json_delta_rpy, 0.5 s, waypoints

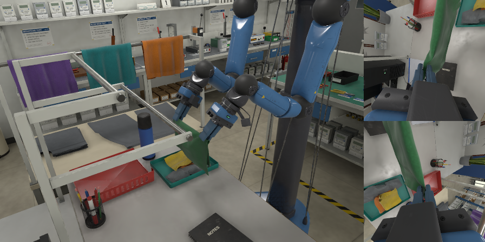R 582 -30 367, 61 1 -79, 79 1 61, 9. L 582 164 370, 60 -20 -77, -79 -1 -61, 11. Base. Camera 1033 823 834, -43 -78 -45, -86 50 -5

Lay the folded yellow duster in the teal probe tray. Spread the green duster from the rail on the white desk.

{"right": {"position": {"x": 32.7, "y": 9.9, "z": -77.7}, "rotation": {"roll": 0.1, "pitch": 2.6, "yaw": -0.1}, "grip": 0.05}, "left": {"position": {"x": 31.3, "y": 10.1, "z": -77.7}, "rotation": {"roll": -0.3, "pitch": 2.6, "yaw": 0.4}, "grip": 0.06}, "base": {"forward": 0.2, "left": 0.1, "turn_left": 0.0}}
